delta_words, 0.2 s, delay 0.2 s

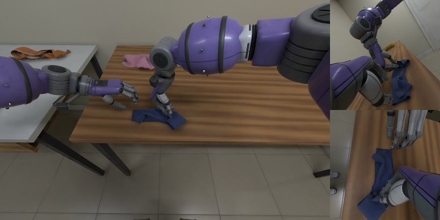R 14 396 305, 48 82 -32, -69 57 45, 0, tips 15 41 125, 22 52 126, 4 49 126, -13 47 122. L -140 371 323, 43 90 8, -88 44 -17, 36, tips 15 -21 124, 21 -73 125, 4 -73 125, -13 -73 122. Base. Head 0 52. Camera 437, 0 78 62, 100 0 0

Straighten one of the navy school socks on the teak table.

R left 3 down 7 away 2 tipnear 1 tipright 3t507545471i495469483m502486492r500500500 L left 11 up 4 tipleft 1 open 3t500502500i500499500m500498500r500499500 B500500500 E500500
